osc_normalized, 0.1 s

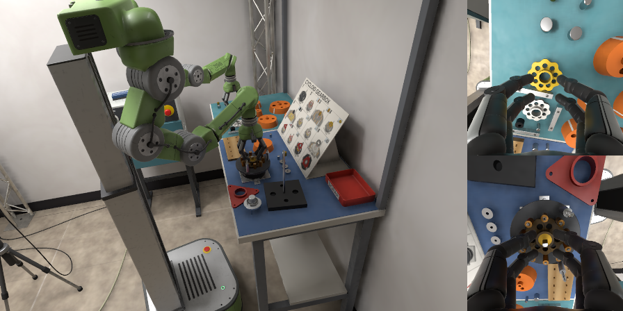R 393 -51 94, 0 0 -100, -97 24 0, 25, tips 18 -20 146, 18 21 146, -18 21 146, -18 -20 147. L 540 505 69, 0 0 -100, 100 -2 0, 36, tips 18 26 147, 18 -26 147, -18 -25 147, -18 26 147. Base. Camera 9 -951 759, 27 79 -56, 92 -38 -11

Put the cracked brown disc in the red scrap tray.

[-0.002, -0.004, -0.022, 0.000, 0.000, 0.000, 0.61, 0.000, 0.000, 0.000, 0.000, 0.000, 0.000, 0.000, 0.000, 0.000, 0.000, 0.000, 0.000, 0.000, 0.000, 0.000, 0.000, 0.000, 0.000, 0.43, 0.000, 0.000, 0.000, 0.000, 0.000, 0.000, 0.000, 0.000, 0.000, 0.000, 0.000, 0.000, 0.000, 0.000, 0.000]
